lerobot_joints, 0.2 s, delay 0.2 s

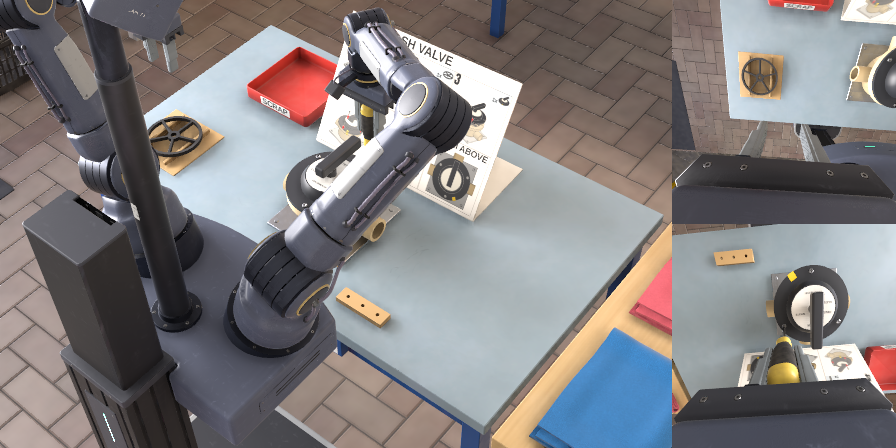R joints 5 44 50 90 -49 80 -122, 460 -44 258, 0 0 -100, 0 100 0, 29. L joints 0 -4 -17 108 -22 71 -12, 326 375 308, 0 0 -100, -1 -100 0, 46. Torso joints 566. Base. Camera -645 -980 1540, 50 47 -73, 65 -76 -5
{"right_j1.pos": 5.3, "right_j2.pos": 44.2, "right_j3.pos": 50.2, "right_j4.pos": 90.4, "right_j5.pos": -48.7, "right_j6.pos": 79.9, "right_j7.pos": -122.4, "right_grip.pos": 26, "left_j1.pos": 0.5, "left_j2.pos": -4.3, "left_j3.pos": -17.1, "left_j4.pos": 108.1, "left_j5.pos": -21.6, "left_j6.pos": 70.9, "left_j7.pos": -11.7, "left_grip.pos": 42, "t1.pos": 566.0, "forward.pos": 0.0, "left.pos": 0.0, "turn_left.pos": 0.0}

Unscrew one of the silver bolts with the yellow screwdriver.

{"right_j1.pos": 0.2, "right_j2.pos": 40.1, "right_j3.pos": 40.7, "right_j4.pos": 90.8, "right_j5.pos": -42.5, "right_j6.pos": 75.8, "right_j7.pos": -73.4, "right_grip.pos": 0, "left_j1.pos": 0.5, "left_j2.pos": -4.3, "left_j3.pos": -17.1, "left_j4.pos": 108.2, "left_j5.pos": -21.6, "left_j6.pos": 70.9, "left_j7.pos": -11.7, "left_grip.pos": 42, "t1.pos": 566.0, "forward.pos": -0.1, "left.pos": 0.1, "turn_left.pos": 0.0}
